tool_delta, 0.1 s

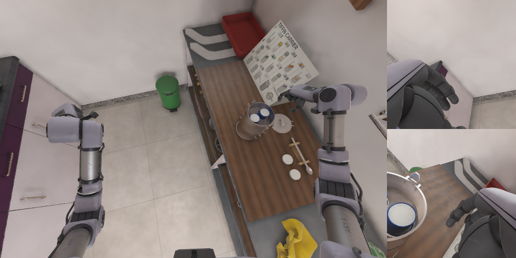R 438 603 360, -1 100 0, -49 0 87, 36, tips 15 11 124, 24 81 126, 5 44 74, -11 40 66, -27 38 59. L -470 561 269, -18 97 18, 68 25 -69, 32, tips 16 -23 125, 23 -71 125, 5 -70 125, -13 -71 122, -33 -72 109. Base. Camera 856, 0 93 36, 100 0 0

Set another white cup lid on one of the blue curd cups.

R501458532500500500500t500500500i500501500m500500500r500500500l500500500 L499500500500500500501t500500500i500499500m500500500r500501500l500500500 B500500500
